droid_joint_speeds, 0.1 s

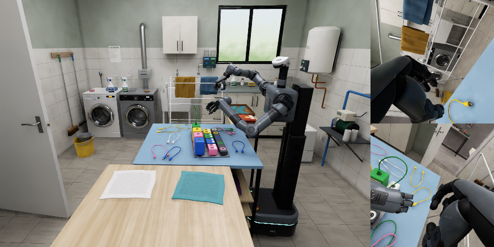R joints 79 97 -50 131 93 -73 61, 510 -202 351, -3 14 -99, 100 2 -3, 13, tips 17 26 107, 26 67 109, 6 44 75, -13 40 66. L joints 40 17 -27 97 -140 57 137, 592 -106 181, 64 -11 -76, -14 95 -26, 36, tips 17 -21 123, 26 -73 124, 6 -73 124, -15 -73 121. Torso joints 705. Base. Camera 614 1757 736, 10 -94 -34, -99 -11 0

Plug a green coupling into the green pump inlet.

[0.05, 0.04, 0.05, 0.11, 0.03, -0.04, 0.08, 0.86, 0.000, 0.000, 0.000, 0.000, 0.000, 0.000, 0.000, 0.000, 0.000, 0.000, 0.000, 0.000, -0.06, 0.05, 0.02, 0.17, -0.01, 0.05, 0.04, 0.62, 0.000, 0.000, 0.000, 0.000, 0.000, 0.000, 0.000, 0.000, 0.000, 0.000, 0.000, 0.000, 0.000, 0.000, 0.000, 0.00]
